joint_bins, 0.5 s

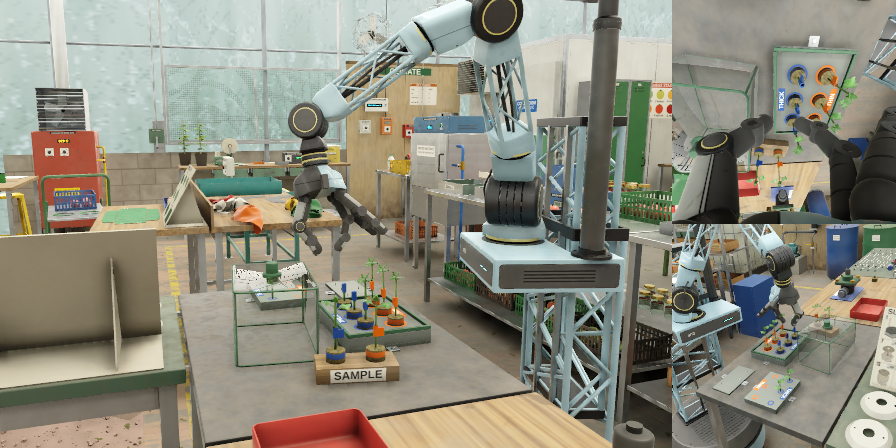R joints -63 25 -55 113 35 64 155, 554 228 192, -15 16 -98, -95 -29 10, 28, tips 0 -27 176, 30 124 157, 0 24 178, -30 124 157. Torso joints 468. Base. Camera 549 1517 451, -1 -99 -16, -100 1 -1

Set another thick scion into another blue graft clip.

178 153 133 106 138 140 86 47 128 128 128 128 128 128 128 128 128 128 128 128 128 128 128 128
